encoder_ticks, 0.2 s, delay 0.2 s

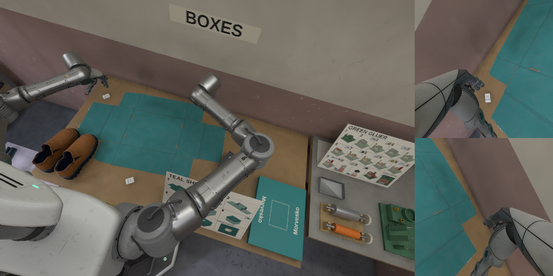R joints 70 57 -71 97 66 -75 35, 708 -279 229, -24 -29 -93, 90 28 -33, 104, tips 9 -10 133, 25 112 135, 6 113 135, -11 113 131. L joints 53 56 -53 92 58 -77 22, 707 366 178, -25 29 -92, -91 27 33, 104, tips 9 10 133, 25 -112 135, 6 -113 135, -11 -113 131. Torso joints 787. Base. Camera 104 -316 1062, 46 2 -89, 20 -98 9
2843,2698,1238,3155,2796,1199,2448,104,9,-10,133,25,112,135,6,113,135,-11,113,131,2650,2689,1443,3091,2704,1174,2296,104,9,10,133,25,-112,135,6,-113,135,-11,-113,131,787,0,0,2048

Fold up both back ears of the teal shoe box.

2843,2701,1238,3162,2795,1197,2452,104,9,-10,133,25,112,135,7,113,135,-11,113,131,2648,2692,1444,3096,2703,1173,2298,104,9,10,133,25,-112,135,6,-113,135,-11,-113,131,787,29,2,2027
